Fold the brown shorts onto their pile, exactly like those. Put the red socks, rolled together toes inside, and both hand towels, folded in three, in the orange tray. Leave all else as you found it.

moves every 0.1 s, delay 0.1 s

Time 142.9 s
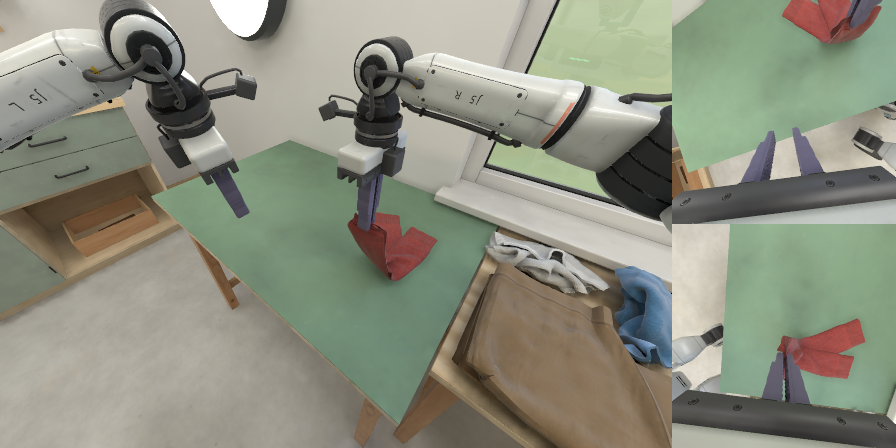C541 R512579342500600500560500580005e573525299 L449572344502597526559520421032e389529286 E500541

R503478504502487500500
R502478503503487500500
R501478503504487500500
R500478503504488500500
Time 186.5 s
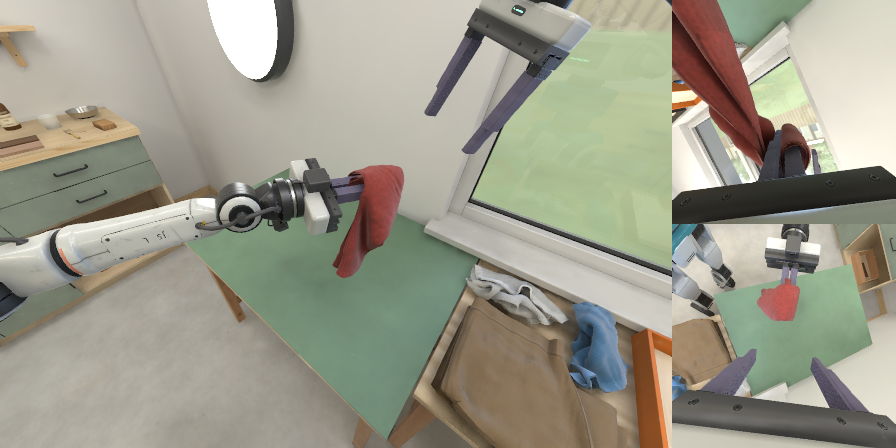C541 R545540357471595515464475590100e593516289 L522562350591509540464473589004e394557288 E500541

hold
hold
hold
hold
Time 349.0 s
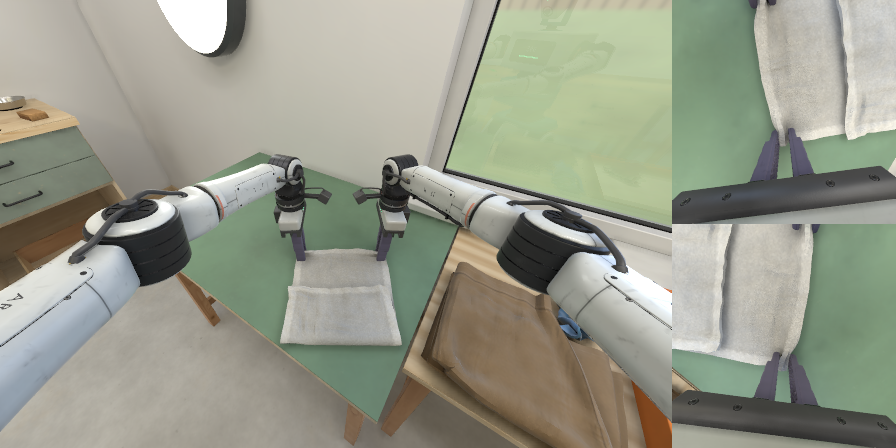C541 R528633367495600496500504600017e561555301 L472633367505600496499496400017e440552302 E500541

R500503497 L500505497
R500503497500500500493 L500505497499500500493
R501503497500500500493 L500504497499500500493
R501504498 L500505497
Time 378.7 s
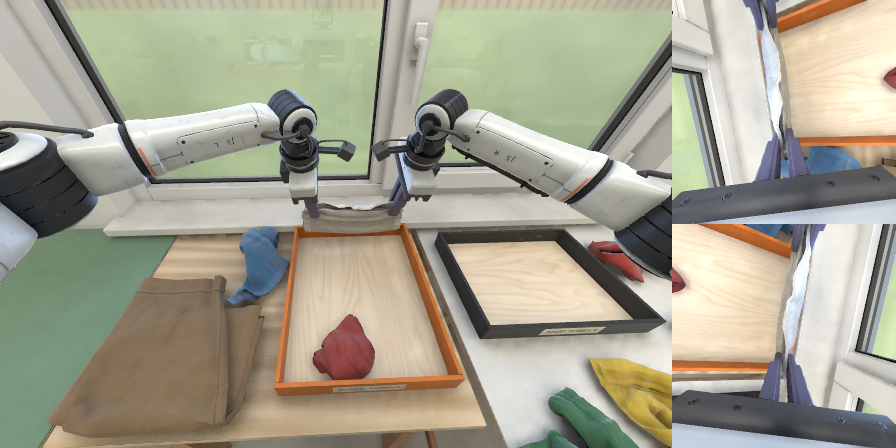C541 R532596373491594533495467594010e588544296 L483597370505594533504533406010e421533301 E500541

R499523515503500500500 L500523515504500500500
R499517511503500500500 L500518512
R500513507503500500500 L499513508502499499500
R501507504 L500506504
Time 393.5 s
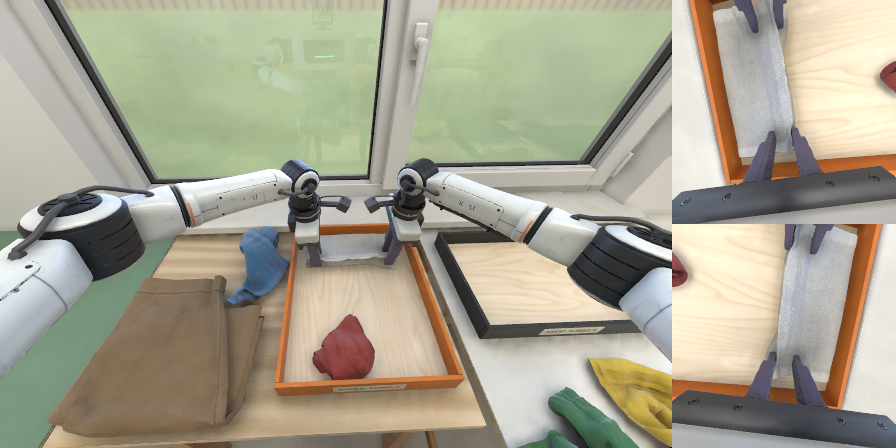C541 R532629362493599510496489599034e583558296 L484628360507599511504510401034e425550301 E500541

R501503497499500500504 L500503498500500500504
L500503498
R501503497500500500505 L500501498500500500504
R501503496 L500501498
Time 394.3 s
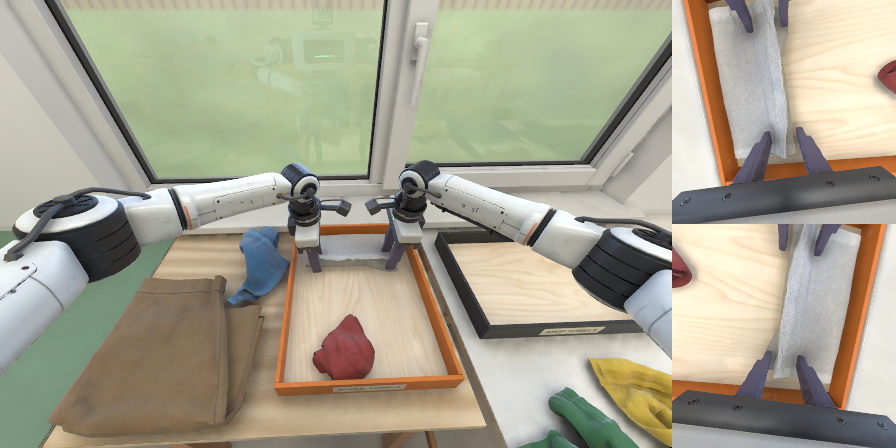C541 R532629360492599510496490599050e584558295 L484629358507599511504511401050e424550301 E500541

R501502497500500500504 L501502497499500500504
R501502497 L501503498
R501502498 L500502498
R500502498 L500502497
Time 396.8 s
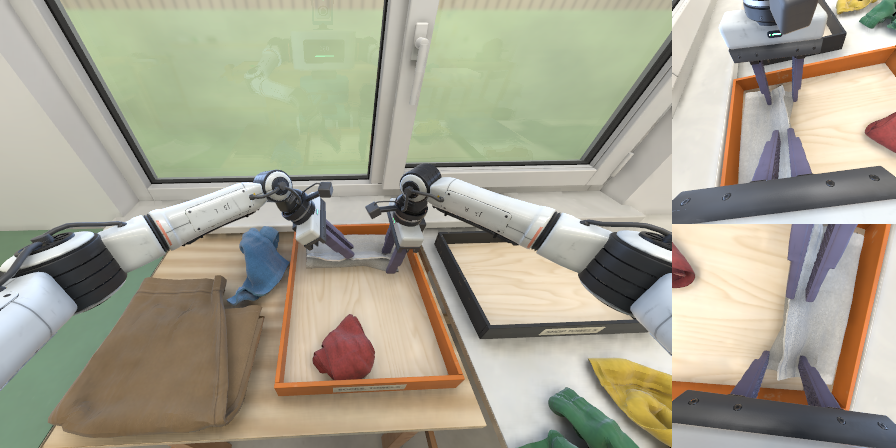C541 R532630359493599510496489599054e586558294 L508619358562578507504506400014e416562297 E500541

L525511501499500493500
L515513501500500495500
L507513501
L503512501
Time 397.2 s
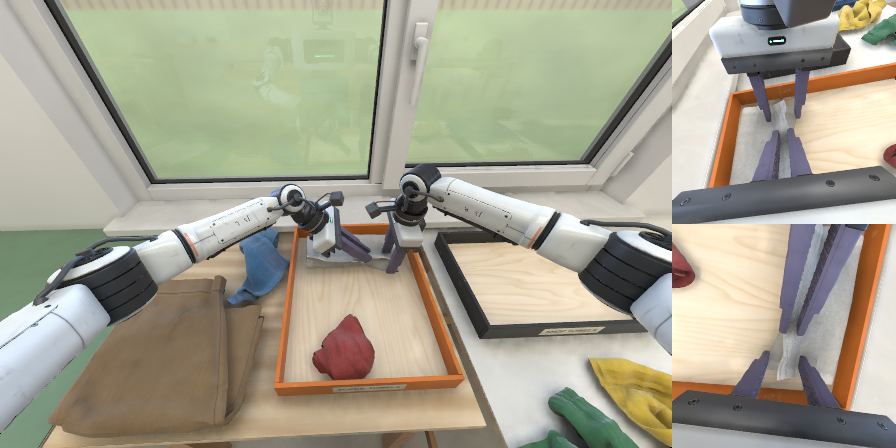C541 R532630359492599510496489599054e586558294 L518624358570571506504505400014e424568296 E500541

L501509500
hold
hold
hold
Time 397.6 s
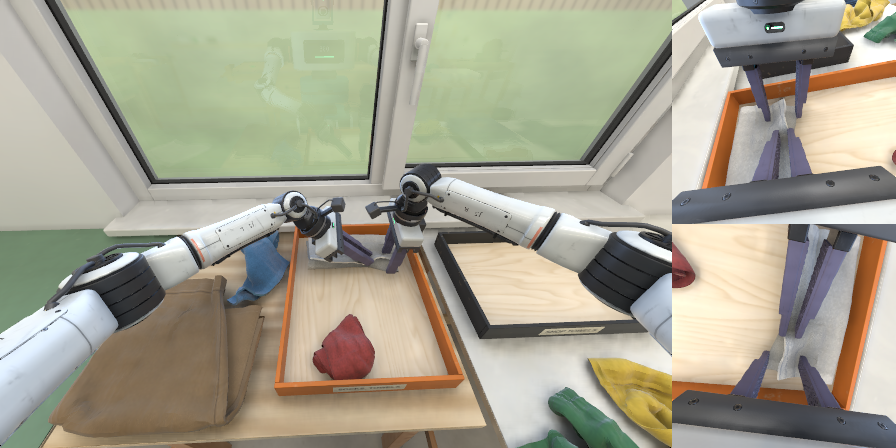C541 R532630359493599511496489599054e586558295 L519627359571570507504505400014e425569296 E500541

L497504500
L494504500500500502500
L490504500
L487504499499500502500
L484504499499500503500
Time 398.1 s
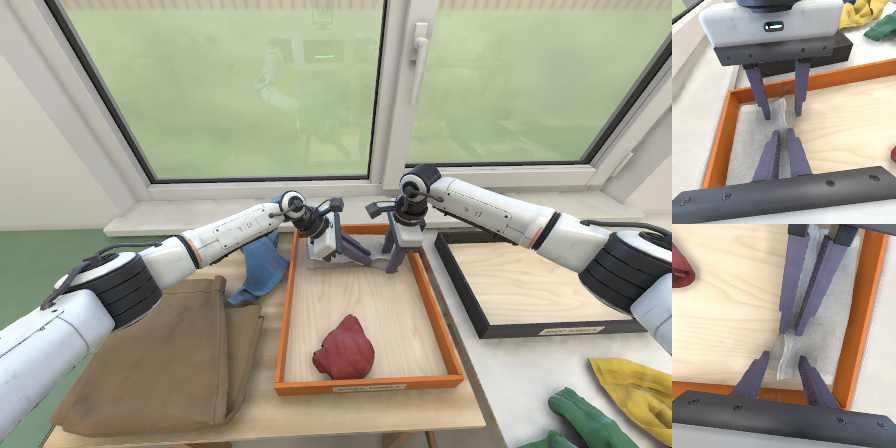C541 R532630359492599511496489599054e585558295 L518626359570571507504506400014e424569296 E500541

L482504500500500504500
L481504500500500504500
L480504499499500504500
L479505499
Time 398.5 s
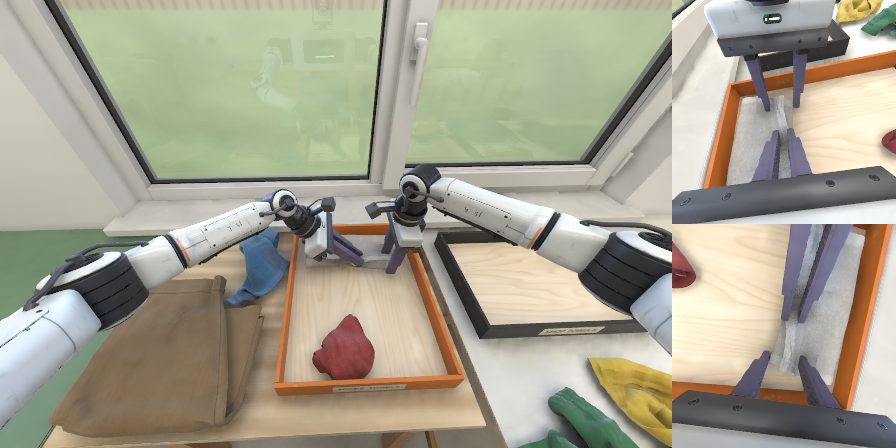C541 R532630359492599510496489599053e586558294 L512626358568573507504506400014e420568295 E500541

L480505499499500504500
L480504500
L480504500499500504500
L479504499499499505500
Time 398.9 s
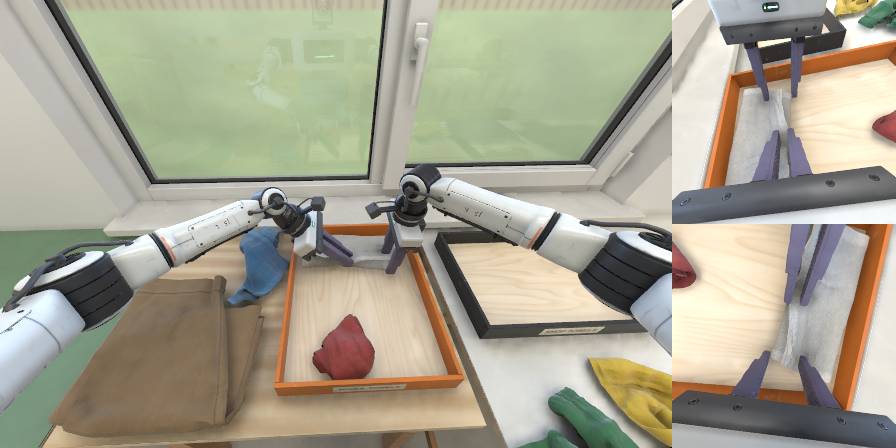C541 R532630359492599510496489599053e585558294 L504627358566575506504505400014e414567294 E500541

L480504499500499506500
L480504499500500506500
R500501500 L480504499499500506500
L480503499499499506500
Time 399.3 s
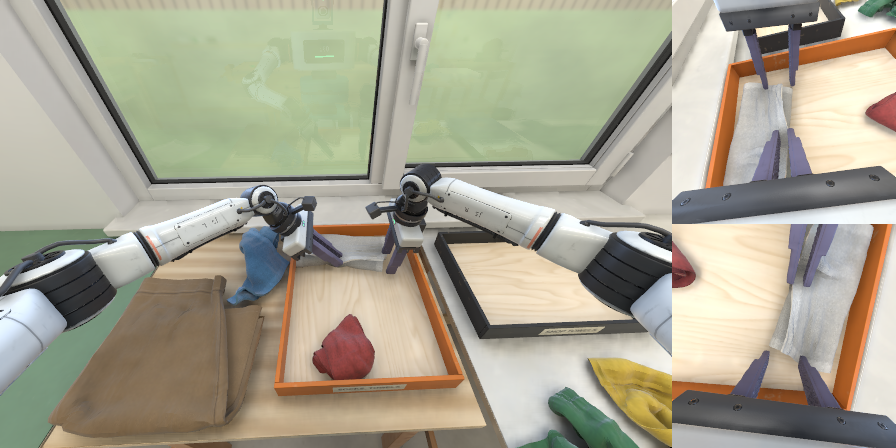C541 R532630359492599510496489599053e586559294 L497627358561579507504506400014e410565294 E500541

L481503499499499506500
L482503498499500506500
L482503499499500506500
L481503499499500506500
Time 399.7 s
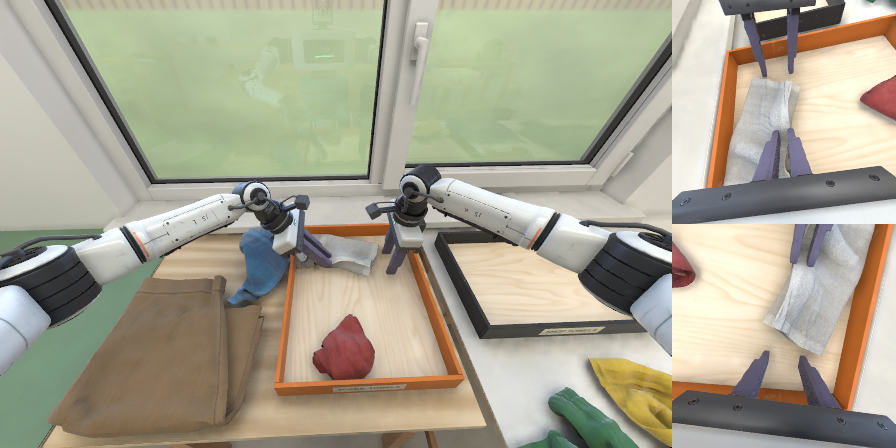C541 R532630358493599510496490599054e585559294 L490627357555583507504506400014e407562293 E500541

L481503498499500506500
L483503499499499505500
L486503499499499505500
L488503499
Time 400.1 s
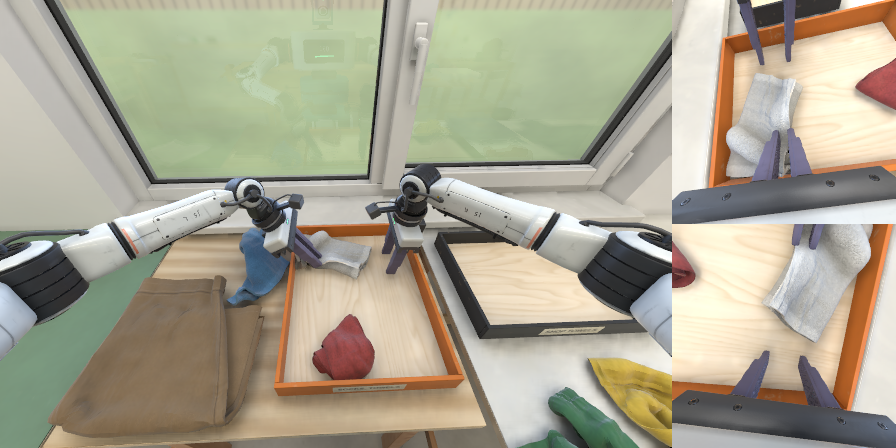C541 R532630359492599510496490599054e585558294 L484627357550586507504506400014e405561293 E500541

L489503499499500503500
hold
L494503500
L495503500500499502500
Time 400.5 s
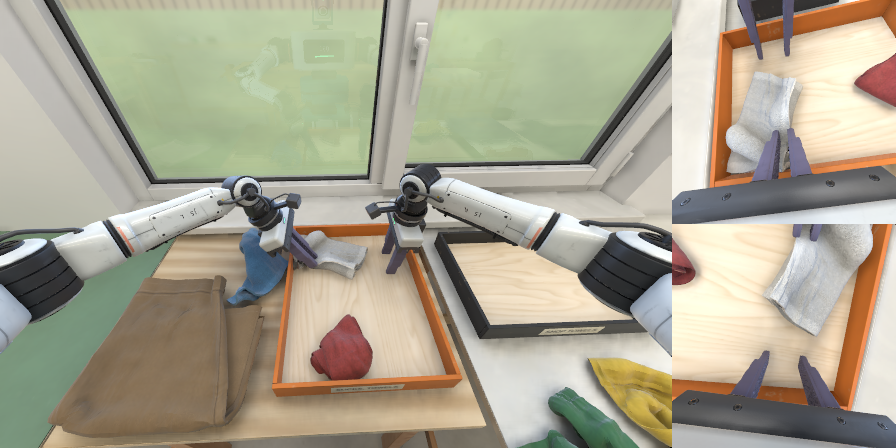C541 R532630359492599510496490599054e585558294 L482627357548588506503505400014e404560293 E500541

hold
hold
hold
hold
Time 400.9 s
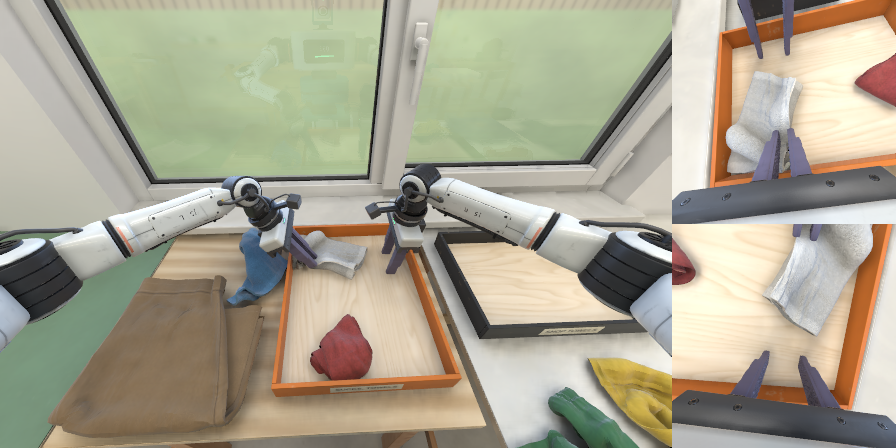C541 R532630359492599510496490599054e585558294 L481627357547588507504506400014e404560293 E500541

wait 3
R500495500499500500500 L497499500499499502500
R500490500 L498495500499499503500
R500485501499500501500 L500491500499499504500
R500482501 L501485501499499505505
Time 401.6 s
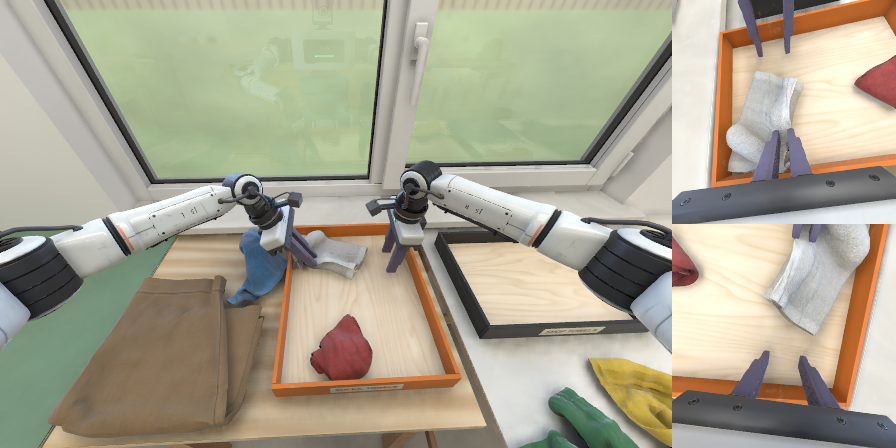C541 R532627358492599509496491599054e586557295 L481626356545589506504505400014e405558294 E500541

R498479501499500503500 L501479502500500507500
R496478501498500505497 L500475502500500509510
R495479502498500505500 L499474504500499510500
R493481502499499505500 L498474505500499510504
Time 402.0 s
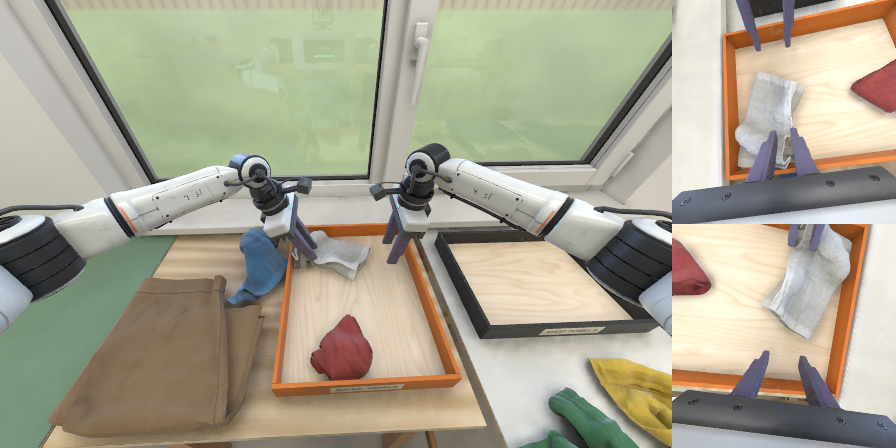C541 R531618359487599507496492600054e586553295 L482616357535594506504505400024e410550297 E500541

R492485502500499504500 L497476506500500509500
R492489502499500503500 L496479505500500508500
R493493502499500503500 L496484504500500506500
R495496501 L497489503500500504500
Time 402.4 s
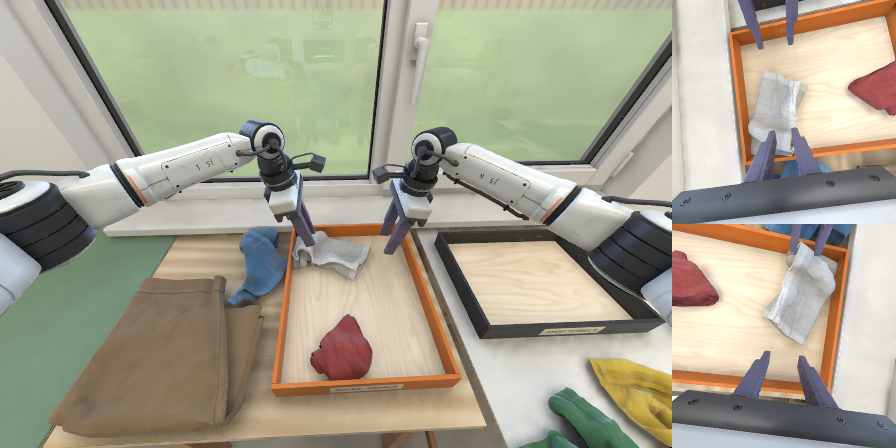C541 R528612360481598506496493600051e585552296 L480606360522597507504506400028e415542300 E500541

R497498501500500501500 L499494502
hold
L500500500
hold
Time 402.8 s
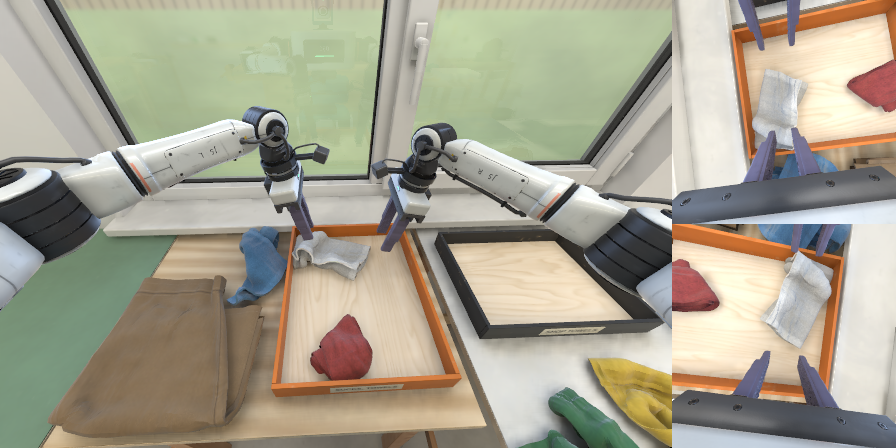C541 R527611360480598506496494600051e585551296 L480604360520598507504506400028e416541300 E500541

hold
hold
R501501499
L500501500
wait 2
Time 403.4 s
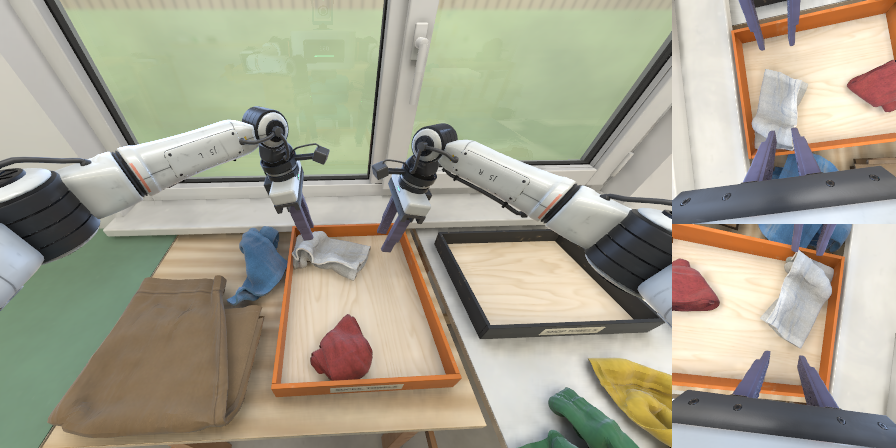C541 R527611360480598506496493600051e585552296 L480604360520598507504506400028e416541300 E500541

hold
R498500500500501500497
R496500500500503499496 L500500500501500500500
R494501501500505498500
R493501501501506498500 L499499500
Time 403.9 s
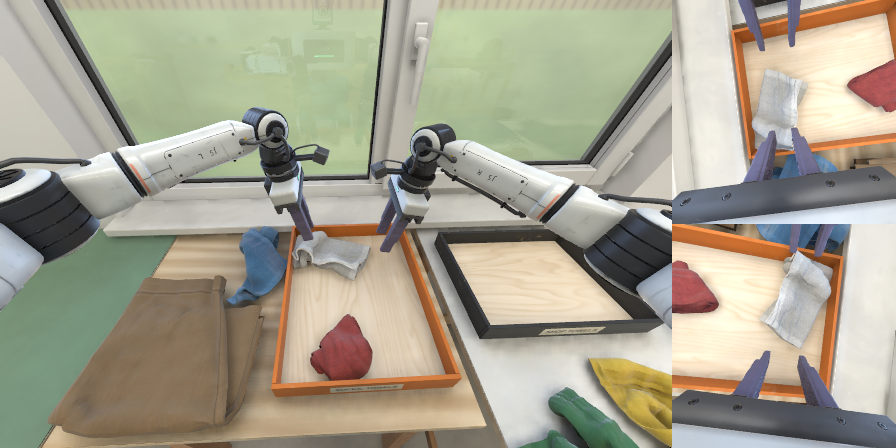C541 R526611360481598506499494600051e583551297 L480604360520598508504507400028e416541300 E500541

R492503501501507497497
R490504501500509497493 L499498500
R489506502500509497500 L498497500501500499500
R490508502500509497497 L497497500
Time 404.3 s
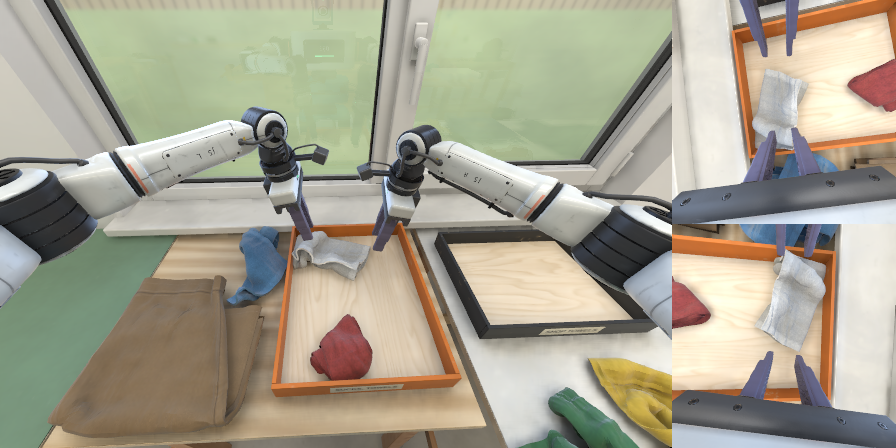C541 R522612361485599508509493599040e581551298 L479604360520598508504507400028e415541300 E500541

R490509501500509497500 L496497500
R490510501501509496497 L496497499
R490511502501509496500 L496497499501500499500
R490511502501509497496 L496496500
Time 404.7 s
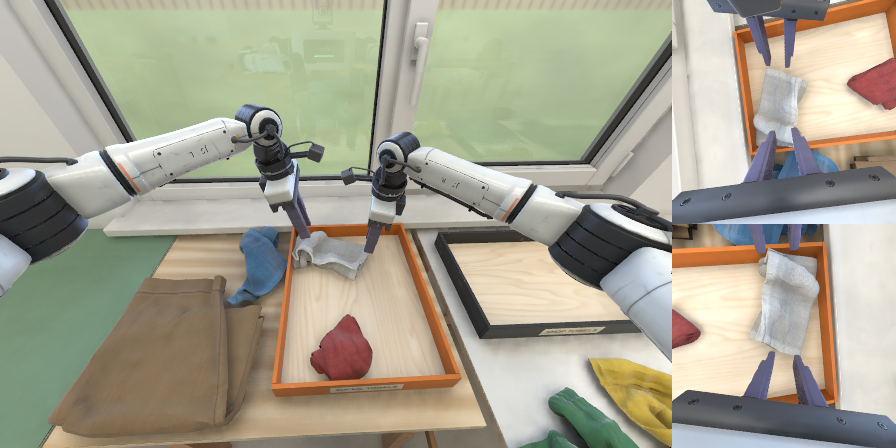C541 R517617361493599511524491597034e573552300 L478602360521597509504508400028e412541299 E500541

R491512501500509497500 L495496500
R492514502500509497500 L495495499
R492515502 L494495499501500499500
R493515501 L494495500
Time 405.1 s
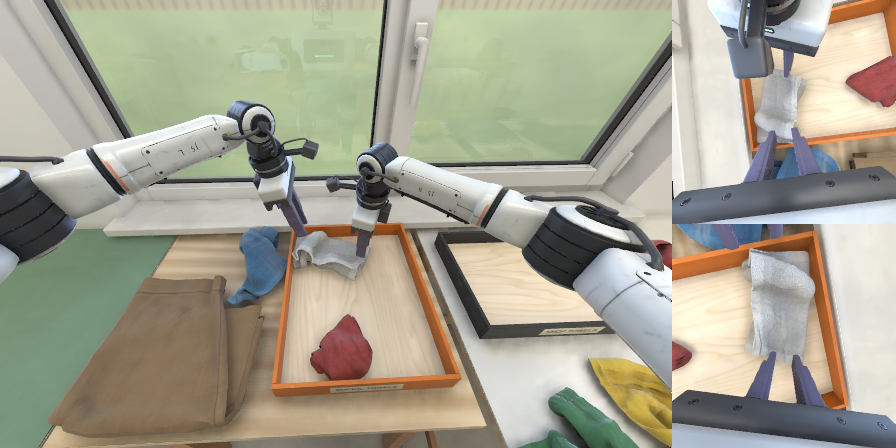C541 R514622362498599511535490593030e567554300 L476600360521597510504509400028e411540298 E500541

R495514501 L494496500501500499500
R497512501 L496496500501500499500
R498506500 L497498500
hold
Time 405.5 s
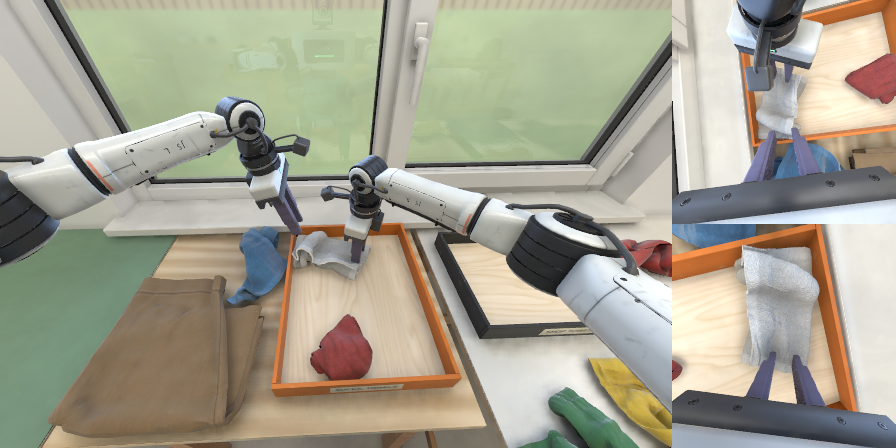C541 R511628363499599511536490593029e564556300 L473598360523597511505511401028e407540297 E500541

hold
hold
R500501500
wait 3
R500501500
hold
R501502501
R502501501500499500500
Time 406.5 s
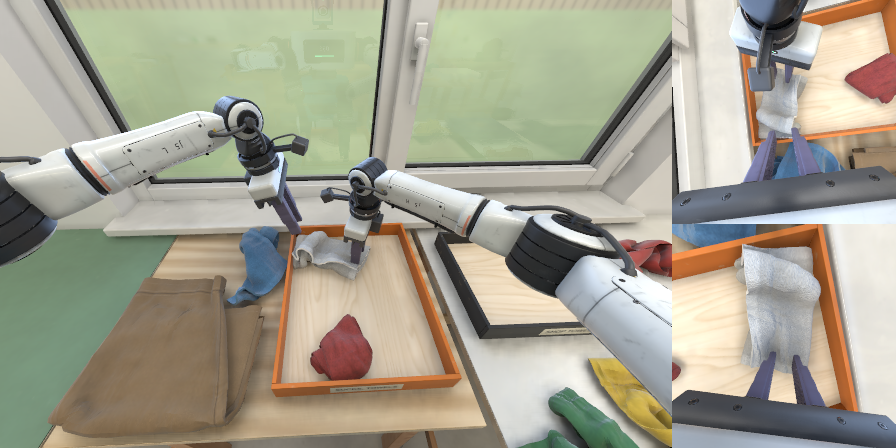C541 R511628363498599512536490593030e564557300 L473598360523597511505511401028e407540297 E500541

R504501502500498500500
R507501504501497500500
R508501504501496500500
R509501504501496499500
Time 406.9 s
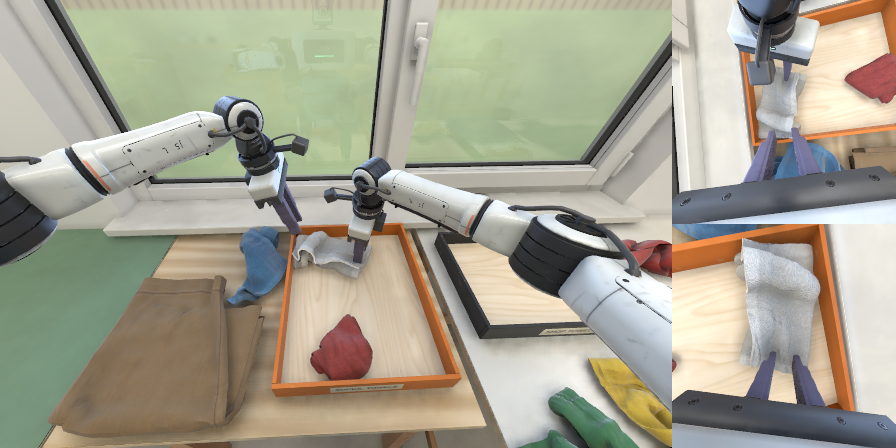C541 R513628364498599512533489594030e565556300 L473598360523597511505511401028e407540297 E500541

R511501505500495499500
R511501506500495500500
R511501506501495500500
R511501505501494500500
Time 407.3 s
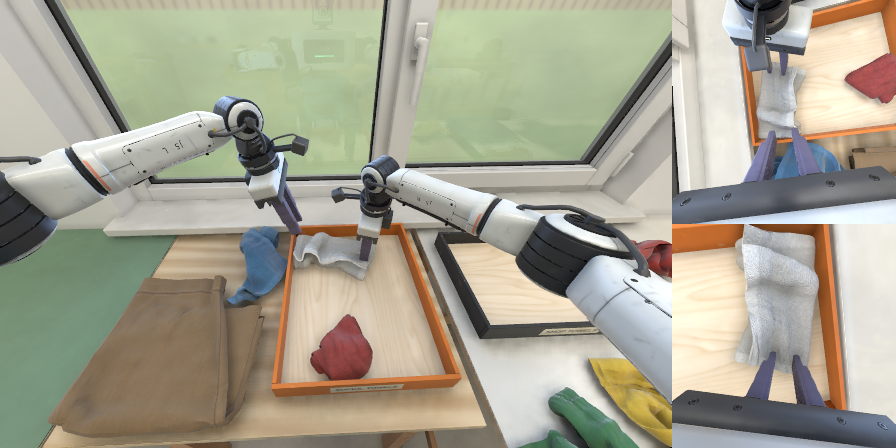C541 R518628366497599512525489596030e568556300 L473598360523597511505511401028e407540297 E500541

R511501505501494499500
R511501506501495499500
R511501506501495500500
R511501506500495500500
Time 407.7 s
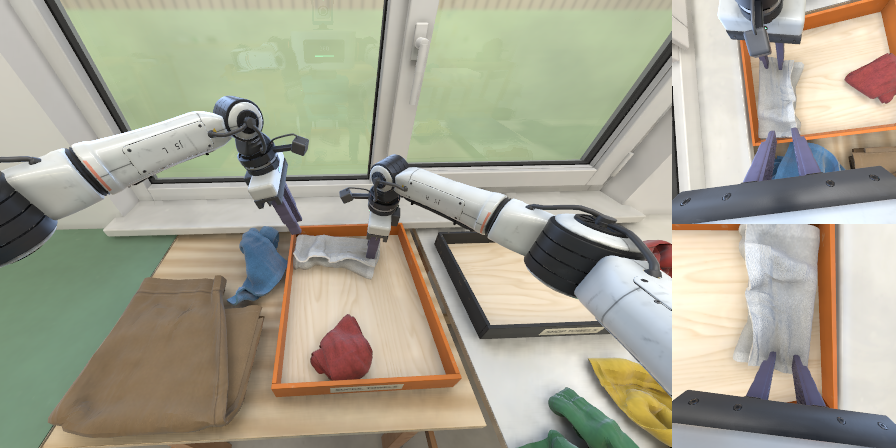C541 R522628368497599513517488598030e570556300 L473598360523597511505511401028e407540297 E500541

R512501505500495500500
R511501505501495499500
R511501505501494499500
R511500506501494500500
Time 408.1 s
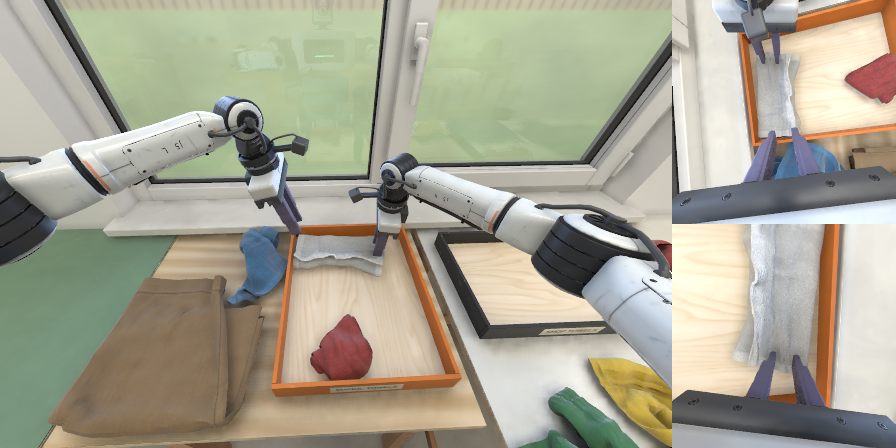C541 R527628370496599513508487599030e572556299 L473598360523597511505511401028e407540297 E500541

R511501506501495500500
R512501506500495499500
R510501505500495499500
R508501504501496500500
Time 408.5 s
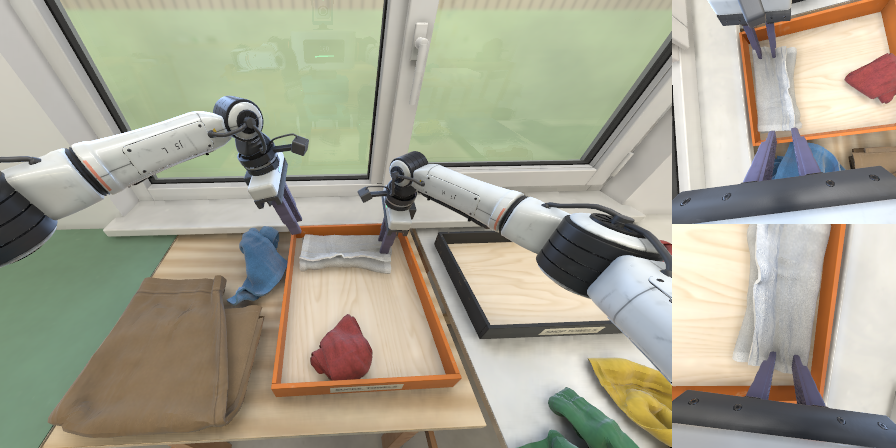C541 R531628372495599513501487599030e573555299 L473598360523597511505511401028e407540297 E500541

R507501503501497500500
R505501502500497500500
R503501502
hold
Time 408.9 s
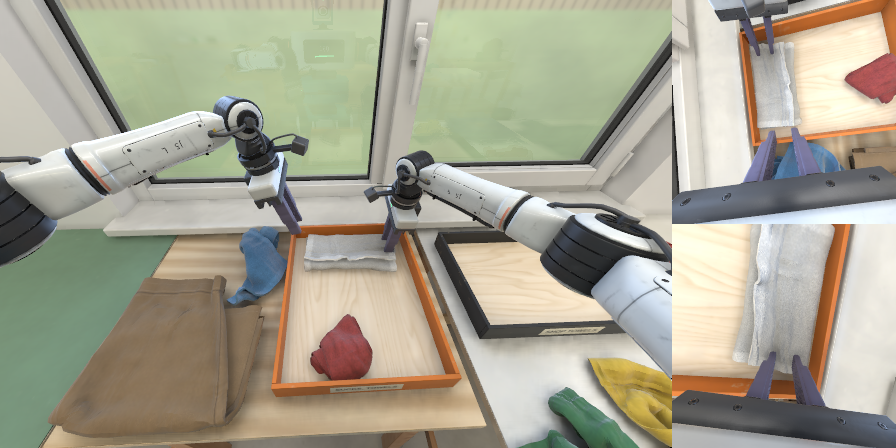C541 R534628373494599514497486599030e574555299 L473598360523597511505511401028e407540297 E500541

hold
R500495500 L496499496500501501504
R500488500 L491498492500501501507
R500483499 L486497488500500502500
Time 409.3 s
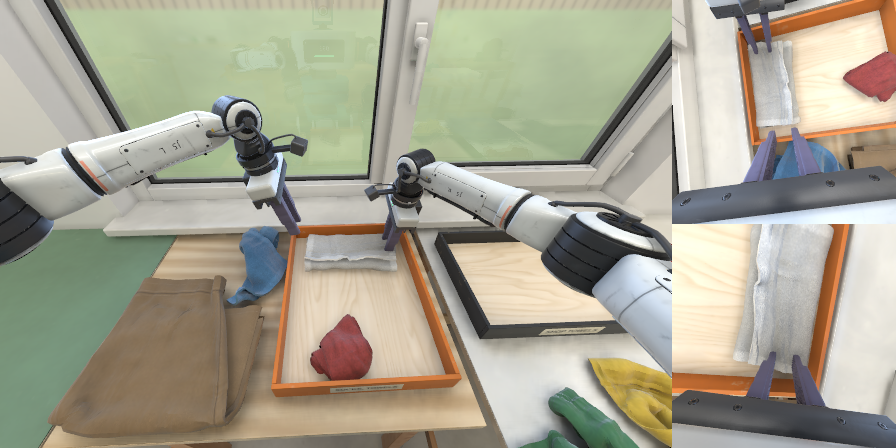C541 R534627373494599513496486599030e574555299 L472598359522597511504511401028e406540297 E500541

R498481497500499499496 L482497485500500503509
R494483492497500499500 L477498483500500503500
R487487485494500500492 L474499483499499503503
R480489477492500500500 L473500484499500503500
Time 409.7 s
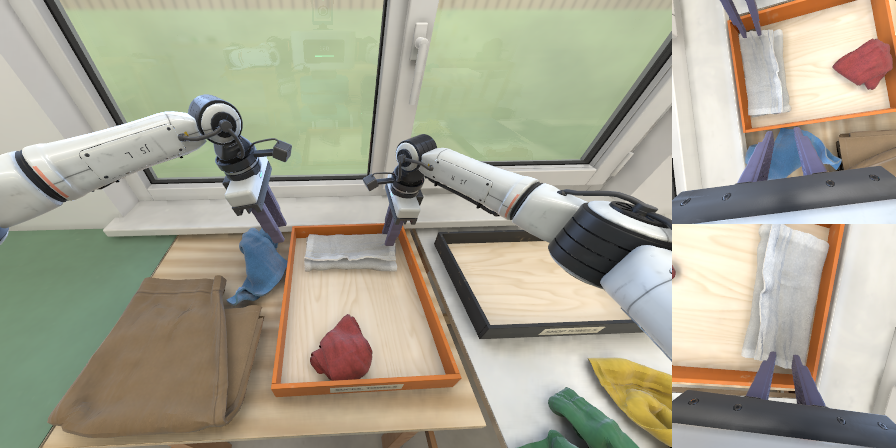C541 R531619370495599509496491599030e574551300 L461597351518598511504511401040e396539291 E500541

R476491470492500500488 L473500485500500503500e480494486
R472493464493500500500 L473500485500500504500
R472495462493500499496 L474500486499500504505
R474497464492500499500 L475501486499499503500
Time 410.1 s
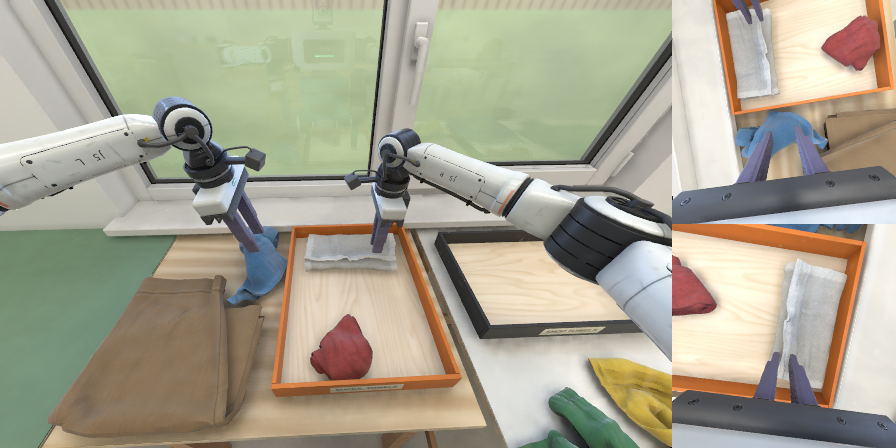C541 R519615355496600499496501600014e573550300 L450597345513598512503511401045e387537285 E500541

R476500466491500500500 L475501486499499503500
R479504468492500500500 L476502486499500504500
R482509470493500499500 L477503486500500504503
R485516472492500499500 L476504486500500503500
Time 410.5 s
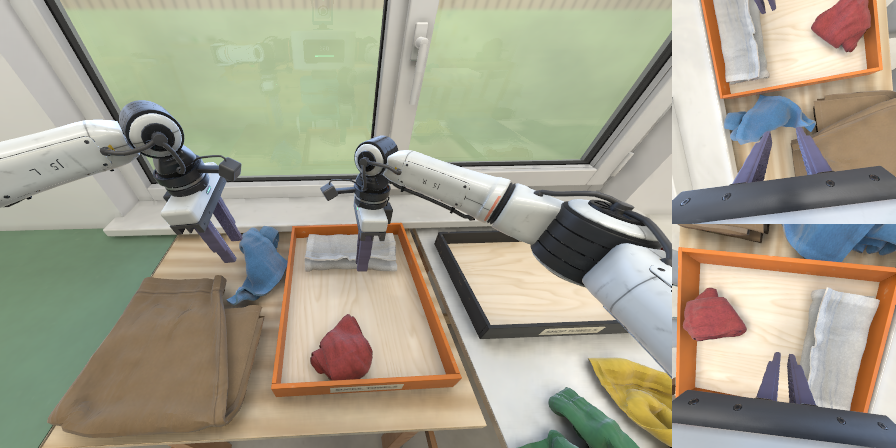C541 R511616342496599488496512599014e570551300 L440597339508599511504511401048e382537280 E500541

R486521472492500500500 L477505487499500502500
R488522476494500500500 L481506489499500502500
R491521480495500499500 L485506491500499503500
R493517485496499499500 L489504493
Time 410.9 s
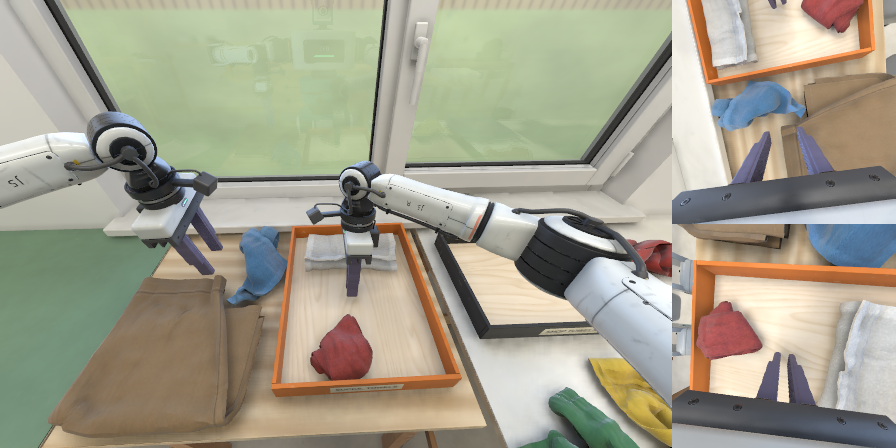C541 R505626330498597477496523597014e566558300 L430600333504599511504511401048e375538272 E500541

R495512489497500500500 L492503495499500501500
R498506495
L499500500
hold
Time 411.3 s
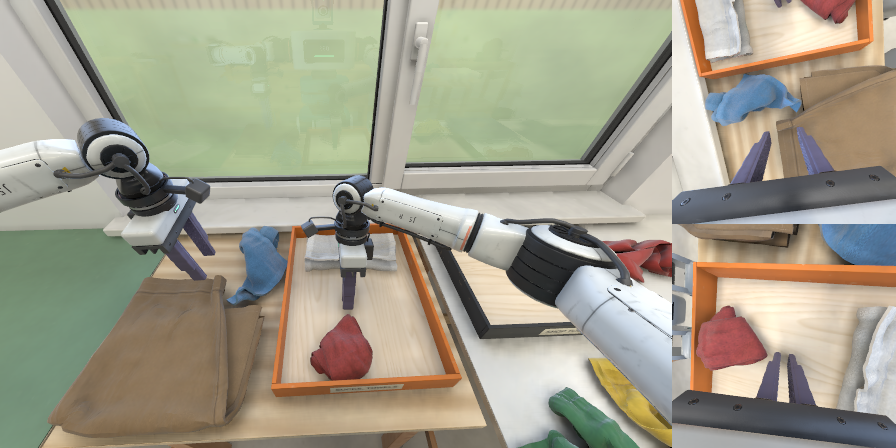C541 R503630327498597475496525597014e565560299 L428601332503599510504510401048e374538271 E500541

L500500500
R500500500
hold
R500500499
R500500498
R500500497
R500500496
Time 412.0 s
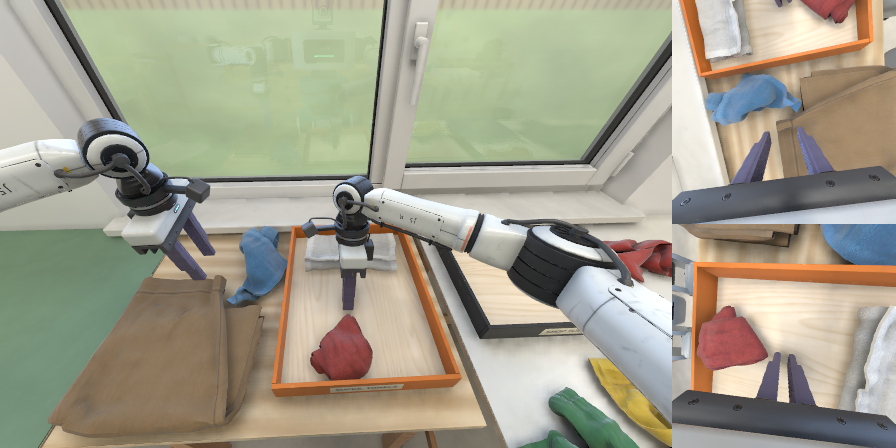C541 R503629326498597475496525597014e565560299 L428601332503599510504510401048e374538271 E500541

R499500494
R499500493499499500500
R499500492
R499499492
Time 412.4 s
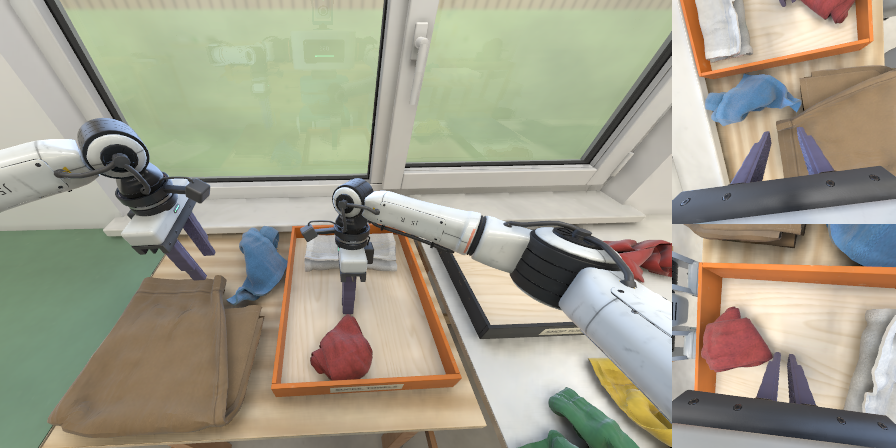C541 R503630323498597474496526597014e566561299 L428601332503599510504510401048e374538271 E500541

R500499492
R500500492
R500500492
R500499492
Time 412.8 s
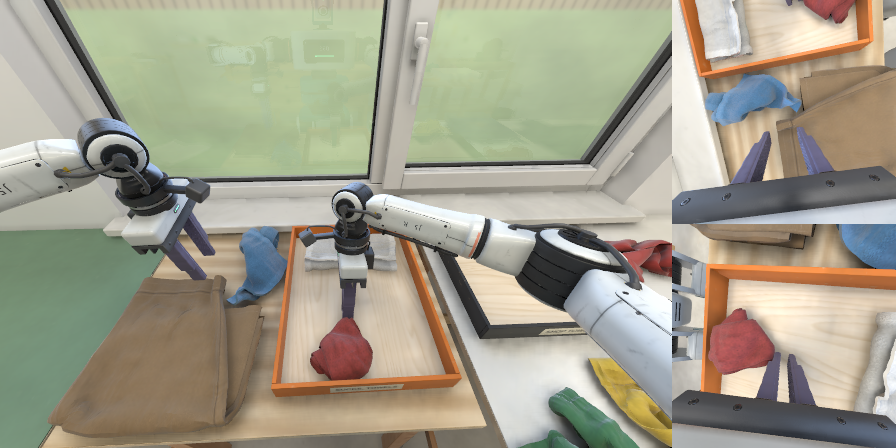C541 R503629320498597474496526597013e568561298 L428601332503599510504510401048e374538271 E500541

R500499492
R500499492
R500499493
R500499494
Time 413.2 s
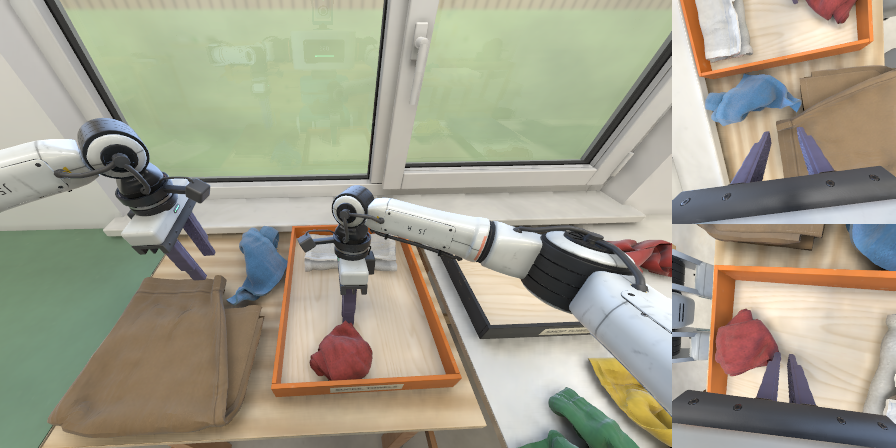C541 R503629316498597474496526597013e570562298 L428601332503599510504510401048e374538271 E500541

R500499495
R500500496
hold
R500500499
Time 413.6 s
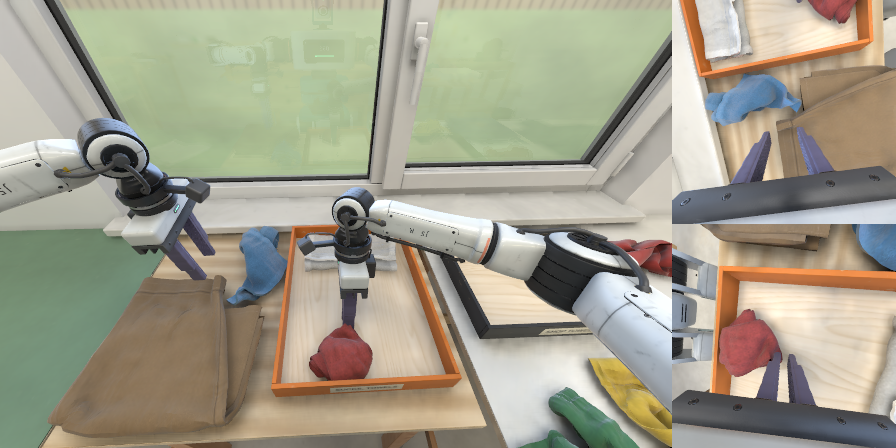C541 R503629314498597474496526596013e571562298 L428601332503599510504510401048e374538271 E500541

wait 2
R500498501 L502499502
R500497502 L505499503
R500495503 L507498505
R500493504 L508498507500500500497
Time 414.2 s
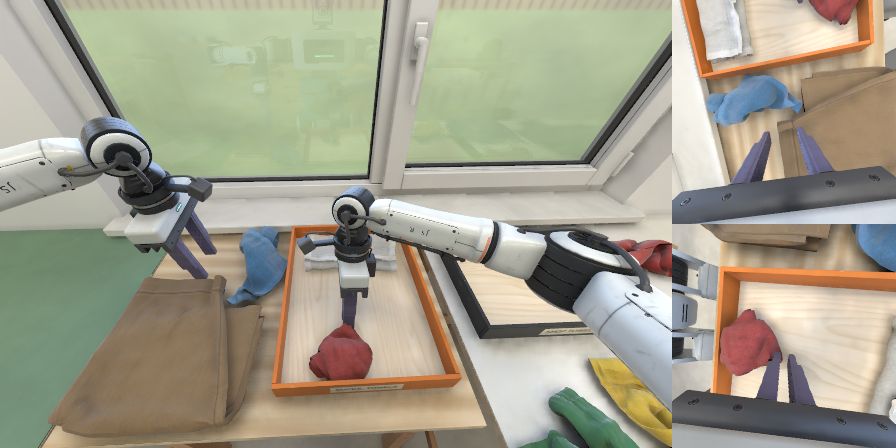C541 R503628315498597474496526596013e571562298 L429601333503599510504510401048e374538272 E500541

R501491505 L511498509500500500497
R501490506500501501500 L513498510499500500500
R502489507501502501500 L514498511
R503488506503502501503 L515499511
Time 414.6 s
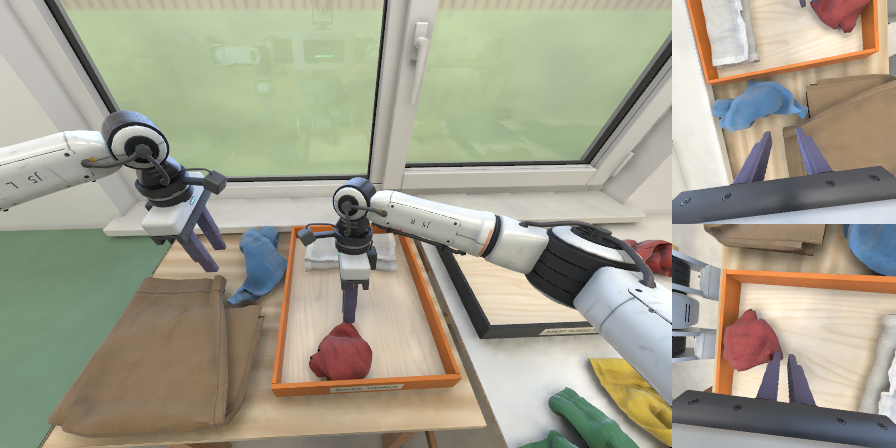C541 R503623317497597474496526597014e571559298 L434600337503600509504509400045e380537279 E500541

R502487505507503502500 L515501512500499500500
R503487506510505502506 L515502513499499500497
R504486507510506503500 L516503514499500500500
R505486506510505503500 L517504514
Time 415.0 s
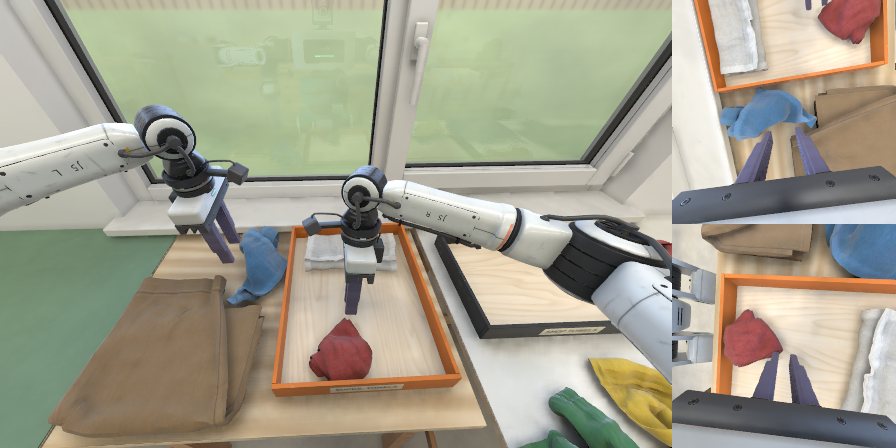C541 R504619319494599484501516599020e576557298 L440600342503600508505508400042e385537283 E500541

R506486506511505503500 L518505515499500500500
R506485506511506503505 L518505515499500500497
R506485506510506503500 L517506514
R507485506510506502500 L515507513500500500500
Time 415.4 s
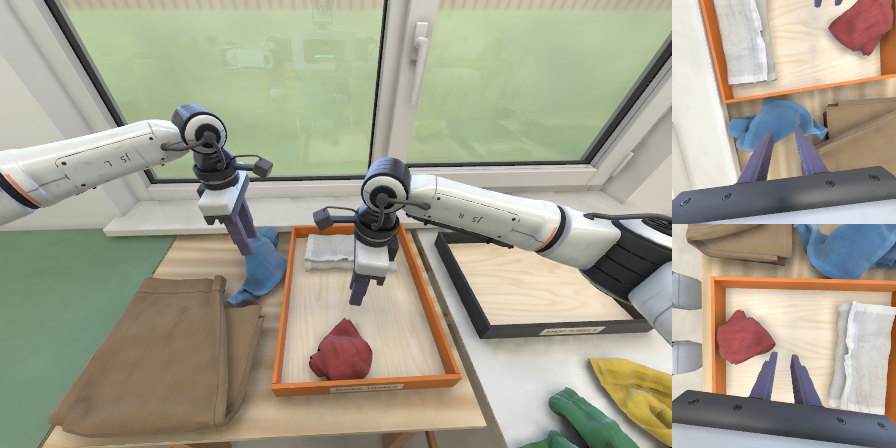C541 R507611322488599503510498599025e586554295 L449602349503600506504506400039e396538291 E500541

R507485506510505502500 L514507512
R507485506510505503505 L513507511499500500497
R507486506510506503500 L510506509
R506486506510506503500 L508506506
